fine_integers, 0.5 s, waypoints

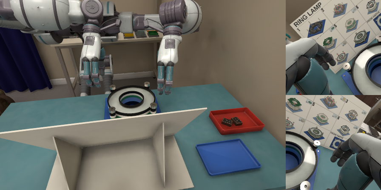R 617 186 156, 0 0 -100, 99 -17 0, 71, tips 21 13 153, 33 104 154, 9 104 154. L 685 443 157, 1 -1 -100, -99 15 -1, 82, tips 21 -7 153, 33 -109 155, 9 -109 154. Base. Camera 1206 333 482, -81 5 -59, 7 100 -2
61667,18632,15607,24026,20233,-9,7092,2095,1267,15302,3348,10408,15427,879,10390,15385,68479,44255,15699,20479,-23785,240,8208,2128,-688,15283,3326,-10941,15458,909,-10932,15444,0,0,0

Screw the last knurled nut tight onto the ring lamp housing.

64370,13332,18988,22696,21695,5,8611,2097,435,15300,3346,11065,15423,877,11060,15385,63443,48813,18674,24557,-19619,55,8667,2147,-460,15277,3321,-11175,15450,906,-11148,15441,5,6,-2
